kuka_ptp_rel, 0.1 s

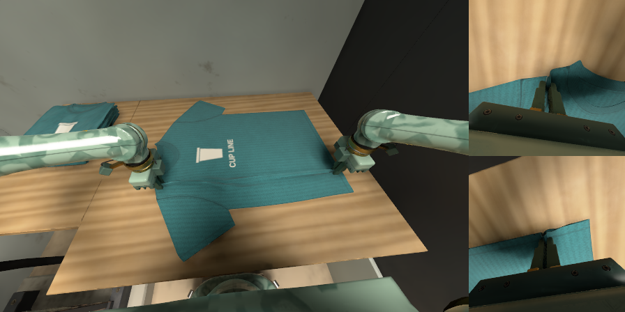R joints 108 72 -117 108 107 -80 -30, 455 -393 15, 1 1 -100, -100 1 -1, 3. L joints 98 50 -106 115 104 -88 3, 453 221 15, 0 0 -100, 100 0 0, 8. Torso joints 237. Base. Head -5 52. Camera 185 -7 483, 61 -5 -79, -9 -100 0

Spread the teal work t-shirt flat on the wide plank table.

R: PTP_REL {A1 0.32, A2 0.15, A3 0.11, A4 0.16, A5 0.33, A6 -0.47, A7 0.11}
R: GRIP(2.8)
L: PTP_REL {A1 0.28, A2 0.04, A3 0.06, A4 0.06, A5 0.36, A6 -0.22, A7 0.03}
L: GRIP(8.5)
